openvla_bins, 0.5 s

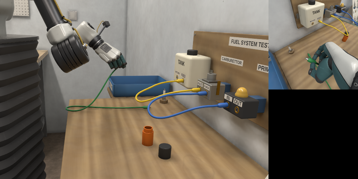R -61 -97 1125, 35 70 62, 69 25 -68, 2, tips 17 35 106, 18 57 108, 6 46 62, -10 43 55, -22 42 51. Base. Camera 368, 3 -97 -25

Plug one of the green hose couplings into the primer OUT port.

128 128 130 128 128 128 0 128 128 128 128 128 128 128 128 128 128 128 128 128 128 128 128 128 128
